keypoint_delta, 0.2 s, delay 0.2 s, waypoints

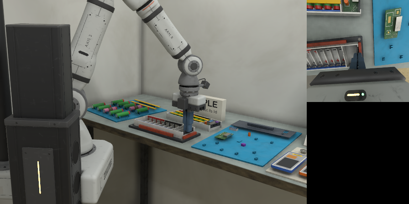R 126 399 1212, 0 100 0, 75 0 -66, 1. Camera 1257, 0 25 97, 100 -1 0

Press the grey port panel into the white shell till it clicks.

R500501500492500507508500493
